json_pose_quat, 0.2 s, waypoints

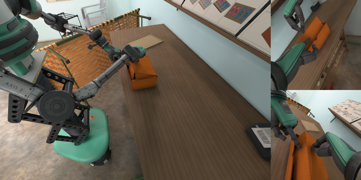R 554 23 940, 16 31 -94, 41 84 35, 0, tips 17 46 123, 26 48 125, 8 48 124, -10 42 60, -22 41 54. L 432 111 869, 6 -5 -100, -82 57 -8, 0, tips 38 -83 86, 28 -147 93, 5 -41 64, -10 -38 58, -21 -37 55. Base. Camera 410 -581 1369, 13 65 -75, 97 -25 -4
{"right": {"position": [0.554, 0.023, 0.940], "rotation": [0.046, 0.224, 0.958, 0.170], "gripper": 0.000, "thumb": [0.017, 0.046, 0.123], "index": [0.026, 0.048, 0.125], "middle": [0.008, 0.048, 0.124], "ring": [-0.010, 0.042, 0.060], "little": [-0.022, 0.041, 0.054]}, "left": {"position": [0.432, 0.111, 0.869], "rotation": [0.014, -0.462, 0.886, -0.037], "gripper": 0.000, "thumb": [0.038, -0.083, 0.086], "index": [0.028, -0.147, 0.093], "middle": [0.005, -0.041, 0.064], "ring": [-0.010, -0.038, 0.058], "little": [-0.021, -0.037, 0.055]}, "base": [0.000, 0.000, 0.000]}

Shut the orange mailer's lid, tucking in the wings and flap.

{"right": {"position": [0.554, 0.023, 0.938], "rotation": [0.045, 0.224, 0.959, 0.169], "thumb": [0.016, 0.052, 0.121], "index": [0.023, 0.045, 0.123], "middle": [0.006, 0.046, 0.123], "ring": [-0.010, 0.042, 0.061], "little": [-0.021, 0.041, 0.054]}, "left": {"position": [0.434, 0.110, 0.871], "rotation": [0.014, -0.464, 0.885, -0.039], "index": [0.026, -0.151, 0.086]}}
